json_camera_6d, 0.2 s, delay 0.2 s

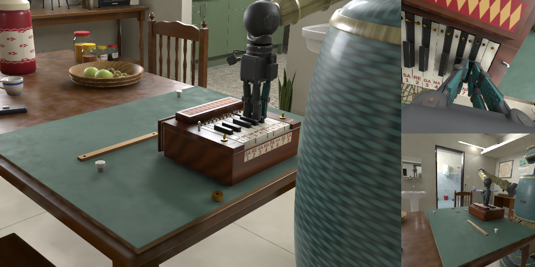R 139 -57 1181, -3 93 37, 70 -25 67, 11. Base. Camera 508, 3 -93 -36
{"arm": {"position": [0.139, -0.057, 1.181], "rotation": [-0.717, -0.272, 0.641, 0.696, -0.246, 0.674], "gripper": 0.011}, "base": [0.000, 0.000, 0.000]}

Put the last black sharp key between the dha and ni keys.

{"arm": {"position": [0.139, -0.054, 1.182], "rotation": [-0.717, -0.272, 0.642, 0.697, -0.246, 0.674], "gripper": 0.021}, "base": [0.000, 0.000, 0.000]}
